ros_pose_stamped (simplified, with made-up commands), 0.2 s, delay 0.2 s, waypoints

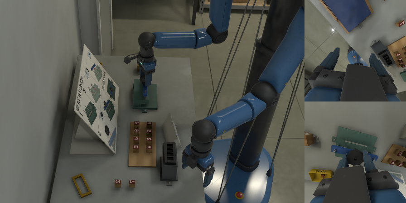R 337 -354 113, 0 0 -100, 27 96 0, 46. L 594 215 199, 0 0 -100, 0 -100 0, 94. Base. Camera 1353 772 1430, -50 -52 -69, -75 66 4
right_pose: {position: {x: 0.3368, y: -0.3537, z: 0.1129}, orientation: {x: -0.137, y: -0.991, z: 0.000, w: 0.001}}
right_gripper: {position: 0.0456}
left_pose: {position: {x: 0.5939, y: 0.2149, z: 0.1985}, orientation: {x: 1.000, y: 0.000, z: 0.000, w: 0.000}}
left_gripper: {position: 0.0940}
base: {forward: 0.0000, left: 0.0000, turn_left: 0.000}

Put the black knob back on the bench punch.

right_pose: {position: {x: 0.3375, y: -0.3539, z: 0.1115}, orientation: {x: -0.138, y: -0.990, z: 0.000, w: 0.001}}
right_gripper: {position: 0.0586}
left_pose: {position: {x: 0.5944, y: 0.2148, z: 0.1984}, orientation: {x: 1.000, y: 0.000, z: 0.000, w: 0.000}}
base: {forward: 0.0004, left: -0.0001, turn_left: 0.001}
